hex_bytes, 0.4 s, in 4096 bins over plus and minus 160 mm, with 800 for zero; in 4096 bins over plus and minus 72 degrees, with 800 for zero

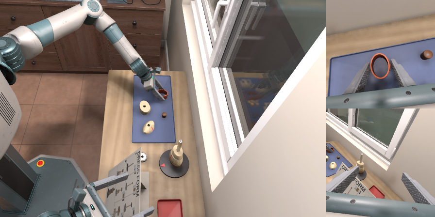R -16 788 236, 76 43 49, 60 -17 -78, 128. L 89 1160 923, 54 84 -1, -1 0 -100, 62. Base. Camera 1189, 7 81 58, 100 -8 0

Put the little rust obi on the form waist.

80080080080080080000082B8037B58017FF7FBA65800800800
